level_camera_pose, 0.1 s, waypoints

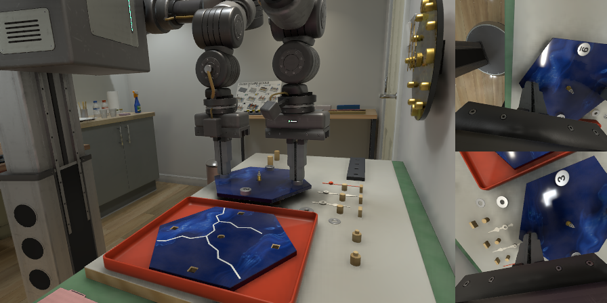R 128 173 532, 1 100 0, -86 1 51, 3. L -17 173 597, 0 100 0, 85 0 -52, 2. Base. Camera 234, -1 22 97, 100 5 0
R532543383501600500414501551003 L496543399500600500585500448002 B500500500

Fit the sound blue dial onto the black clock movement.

R532544383500600499414501551006 L496544399499600500586500448006
